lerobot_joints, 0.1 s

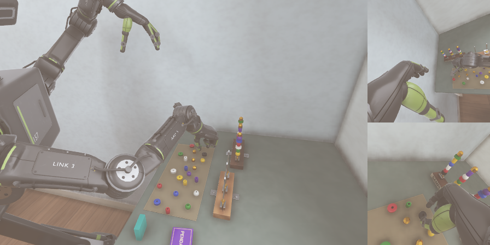R joints 63 2 -59 61 35 -65 42, 631 58 43, -3 16 -99, 98 19 0, 13, tips 15 27 125, 15 67 125, 6 43 74, -10 40 66, -21 39 59. L joints 137 39 -89 101 -81 96 -118, 425 143 438, 0 0 -100, -100 0 0, 96, tips 15 12 123, 21 -106 124, 4 -106 125, -13 -107 122, -28 -104 102. Torso joints 372. Base. Camera 393 -632 544, 19 86 -47, 97 -24 -4
{"right_j1.pos": 63.3, "right_j2.pos": 2.1, "right_j3.pos": -58.6, "right_j4.pos": 61.1, "right_j5.pos": 35.5, "right_j6.pos": -65.4, "right_j7.pos": 41.9, "right_grip.pos": 14, "right_thumb_x.pos": 14.7, "right_thumb_y.pos": 26.6, "right_thumb_z.pos": 124.8, "right_index_x.pos": 15.1, "right_index_y.pos": 66.5, "right_index_z.pos": 125.4, "right_middle_x.pos": 6.2, "right_middle_y.pos": 43.4, "right_middle_z.pos": 74.3, "right_ring_x.pos": -9.7, "right_ring_y.pos": 40.4, "right_ring_z.pos": 66.3, "right_little_x.pos": -21.4, "right_little_y.pos": 39.0, "right_little_z.pos": 59.4, "left_j1.pos": 137.1, "left_j2.pos": 39.4, "left_j3.pos": -89.1, "left_j4.pos": 101.3, "left_j5.pos": -80.9, "left_j6.pos": 95.7, "left_j7.pos": -117.5, "left_grip.pos": 100, "left_thumb_x.pos": 15.0, "left_thumb_y.pos": 12.0, "left_thumb_z.pos": 123.1, "left_index_x.pos": 21.1, "left_index_y.pos": -105.6, "left_index_z.pos": 124.2, "left_middle_x.pos": 4.0, "left_middle_y.pos": -106.2, "left_middle_z.pos": 125.3, "left_ring_x.pos": -12.6, "left_ring_y.pos": -106.9, "left_ring_z.pos": 121.5, "left_little_x.pos": -28.2, "left_little_y.pos": -104.4, "left_little_z.pos": 102.2, "t1.pos": 372.2, "forward.pos": 0.0, "left.pos": 0.0, "turn_left.pos": 0.0}

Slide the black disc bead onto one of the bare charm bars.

{"right_j1.pos": 62.8, "right_j2.pos": 2.1, "right_j3.pos": -58.7, "right_j4.pos": 60.8, "right_j5.pos": 35.2, "right_j6.pos": -64.8, "right_j7.pos": 41.8, "right_grip.pos": 14, "right_thumb_x.pos": 14.8, "right_thumb_y.pos": 26.6, "right_thumb_z.pos": 124.8, "right_index_x.pos": 14.8, "right_index_y.pos": 67.5, "right_index_z.pos": 125.6, "right_middle_x.pos": 6.1, "right_middle_y.pos": 43.3, "right_middle_z.pos": 74.3, "right_ring_x.pos": -9.7, "right_ring_y.pos": 40.5, "right_ring_z.pos": 66.4, "right_little_x.pos": -21.3, "right_little_y.pos": 39.0, "right_little_z.pos": 59.5, "left_j1.pos": 137.1, "left_j2.pos": 39.4, "left_j3.pos": -89.1, "left_j4.pos": 101.3, "left_j5.pos": -80.9, "left_j6.pos": 95.7, "left_j7.pos": -117.5, "left_grip.pos": 100, "left_thumb_x.pos": 15.0, "left_thumb_y.pos": 11.9, "left_thumb_z.pos": 123.1, "left_index_x.pos": 21.1, "left_index_y.pos": -105.6, "left_index_z.pos": 124.2, "left_middle_x.pos": 4.0, "left_middle_y.pos": -106.2, "left_middle_z.pos": 125.3, "left_ring_x.pos": -12.6, "left_ring_y.pos": -106.9, "left_ring_z.pos": 121.5, "left_little_x.pos": -28.2, "left_little_y.pos": -104.3, "left_little_z.pos": 102.2, "t1.pos": 372.2, "forward.pos": 0.0, "left.pos": 0.0, "turn_left.pos": 0.0}
